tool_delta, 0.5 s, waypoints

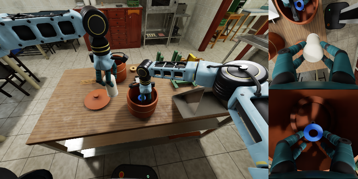R 68 494 377, 7 100 0, -8 1 100, 46, tips 19 -31 131, 19 31 131, -19 29 131, -19 -28 130. L -112 297 321, 0 100 0, -12 0 -99, 32, tips 19 24 131, 19 -24 131, -19 -23 130, -19 23 130. Base. Camera 611, 0 75 67, 100 0 0

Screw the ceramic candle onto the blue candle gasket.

R506499585499500499496t500501500i500498500m500499499r500500500 L500501499500500500485t499474490i503541477m503540477r503462479
